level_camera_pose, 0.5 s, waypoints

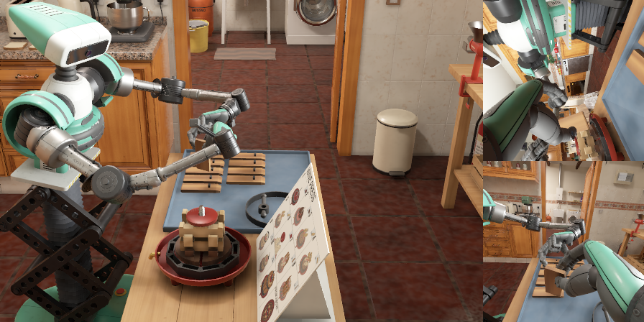R -109 777 1607, -47 72 51, 34 -39 86, 7, tips 15 35 124, 23 57 126, 6 57 125, -10 43 56, -22 42 51. L -122 838 1725, -5 48 -88, 99 15 2, 51, tips 15 -14 125, 24 -80 126, 7 -79 125, -10 -41 63, -21 -39 57. Base. Camera 1030, 0 46 89, 100 0 0
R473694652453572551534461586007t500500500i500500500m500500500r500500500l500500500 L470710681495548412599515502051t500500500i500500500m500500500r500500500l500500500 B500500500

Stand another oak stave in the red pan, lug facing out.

R487697626488579560581473552000t501517494i498490496m499493497l501499500 L477721687528579445581511557051r500500502l500500502
